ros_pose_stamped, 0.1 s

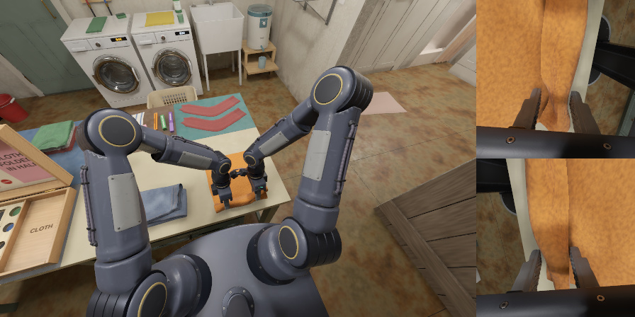R 303 -178 850, -27 0 -96, 96 0 -27, 36. L 302 -42 850, -28 1 -96, -96 0 28, 36. Base. Head -16 56. Camera 42 -21 1556, 54 -16 -83, -28 -96 0
right_pose: {position: {x: 0.3025, y: -0.1778, z: 0.8501}, orientation: {x: -0.701, y: -0.700, z: 0.098, w: 0.098}}
right_gripper: {position: 0.0361}
left_pose: {position: {x: 0.3017, y: -0.0424, z: 0.8504}, orientation: {x: 0.699, y: -0.701, z: -0.104, w: 0.096}}
left_gripper: {position: 0.0361}
base: {forward: 0.0000, left: 0.0000, turn_left: 0.000}
head: {pan: -0.282, tilt: 0.971}

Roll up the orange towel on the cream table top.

right_pose: {position: {x: 0.3036, y: -0.1773, z: 0.8504}, orientation: {x: -0.702, y: -0.700, z: 0.094, w: 0.091}}
left_pose: {position: {x: 0.3027, y: -0.0419, z: 0.8509}, orientation: {x: 0.700, y: -0.703, z: -0.094, w: 0.090}}
base: {forward: -0.0001, left: 0.0002, turn_left: 0.000}
